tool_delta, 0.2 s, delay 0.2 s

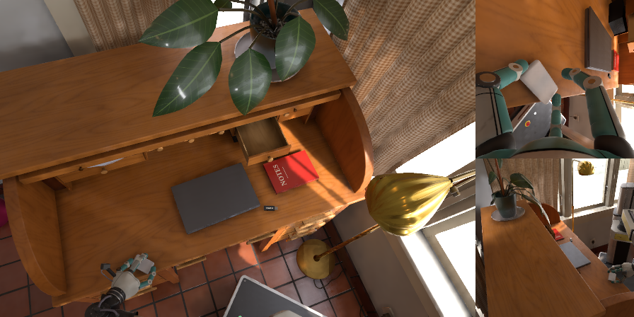R -261 1217 164, 32 60 74, 91 -40 -7, 63, tips 0 -55 146, 19 11 150, -35 25 148. Camera 1254, 6 90 43, 100 -6 0

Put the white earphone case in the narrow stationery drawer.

R508504493500500500483t500509499i497498499m508488498
